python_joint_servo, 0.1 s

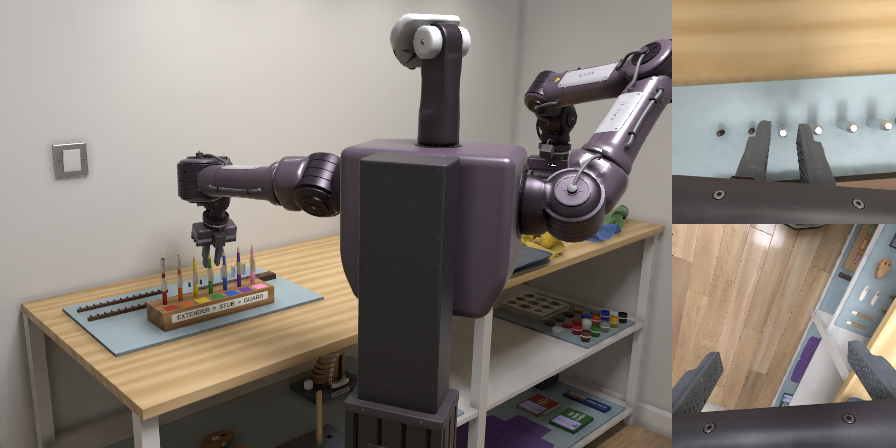R joints 142 25 -129 98 -72 43 153, 489 -150 279, 0 0 -100, 0 100 0, 110. L joints 40 86 -45 65 -67 -10 -61, 422 720 68, 20 28 -94, 81 -59 0, 22. Torso joints 721. Base. Camera -1082 -291 621, 89 38 -24, 39 -92 0
right.servo_j([2.477, 0.440, -2.244, 1.708, -1.263, 0.758, 2.678])
right.gripper.move(0.110)
left.servo_j([0.704, 1.510, -0.789, 1.130, -1.168, -0.183, -1.057])
left.gripper.move(0.022)
torso.move(0.721)
base.move(0.000, 0.000, 0.000)

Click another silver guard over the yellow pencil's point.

right.servo_j([2.476, 0.439, -2.244, 1.706, -1.263, 0.758, 2.677])
left.servo_j([0.694, 1.508, -0.795, 1.132, -1.153, -0.179, -1.053])
